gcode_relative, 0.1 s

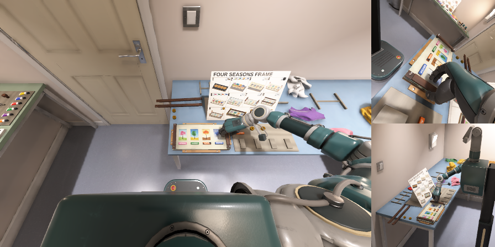R 398 -244 829, 1 0 -100, -3 100 0, 31, tips 15 24 125, 23 70 125, 7 70 125, -10 40 66, -21 39 59. Base. Head 0 62. Camera 117 -5 1494, 47 0 -88, 0 -100 0

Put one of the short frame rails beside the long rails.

G91 G1 X0.5 Y0.6 Z-3.4 A0.0 B0.0 C0.0 S30.2
